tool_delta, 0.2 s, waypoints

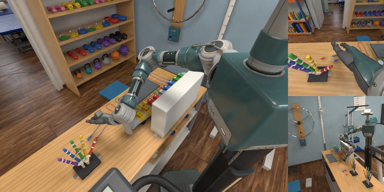R -235 631 405, -44 82 -37, -52 11 85, 35, tips 67 93 82, 26 138 102, 4 147 108, -17 131 110, -38 109 98. Base. Camera 1577, 0 68 73, 100 1 0

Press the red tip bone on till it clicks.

R501500500501499500492t495507494i499497503m500497502r500509492l499511491 B499500500
